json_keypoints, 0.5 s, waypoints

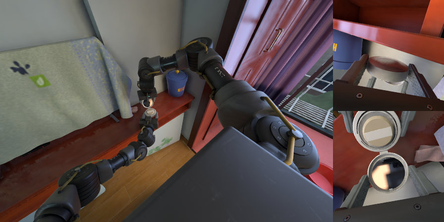R 640 -301 96, 36 -11 -93, 31 95 1, 75. L 575 -277 38, 78 -60 -18, 61 79 -2, 74. Camera 113 -50 611, 53 -42 -73, -62 -79 0
{"right": {"points": [596.6, -287.8, 207.4, 625.3, -345.7, 95.8, 654.6, -255.9, 96.7]}, "left": {"points": [482.1, -204.8, 60.5, 603.9, -239.8, 37.5, 546.9, -314.1, 39.4]}}

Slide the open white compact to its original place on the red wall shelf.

{"right": {"points": [597.6, -287.2, 206.1, 627.3, -341.5, 94.9, 653.7, -260.8, 94.9]}, "left": {"points": [480.7, -205.2, 61.2, 607.6, -234.7, 40.1, 540.1, -321.1, 40.4]}}
